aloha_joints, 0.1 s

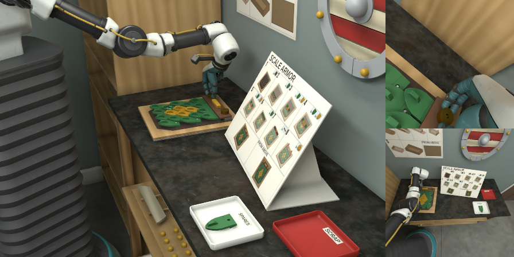R joints 45 28 44 56 -88 -85, 538 -395 49, 1 0 -100, 41 91 1, 20, tips 15 28 124, 24 63 125, 6 63 125, -11 43 56, -22 42 51. Torso joints 456. Base. Camera -687 -1567 748, 62 65 -44, 71 -71 -4
[0.780, 0.483, 0.767, 0.982, -1.537, -1.489, 0.21, 0.015, 0.028, 0.124, 0.024, 0.063, 0.125, 0.006, 0.063, 0.125, -0.011, 0.043, 0.056, -0.022, 0.042, 0.051, 0.456, 0.000, 0.000, 0.000]

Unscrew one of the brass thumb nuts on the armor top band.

[0.783, 0.483, 0.761, 0.980, -1.536, -1.489, 0.06, 0.014, 0.036, 0.123, 0.023, 0.058, 0.123, 0.006, 0.058, 0.123, -0.011, 0.043, 0.056, -0.022, 0.042, 0.051, 0.456, 0.000, 0.000, 0.000]
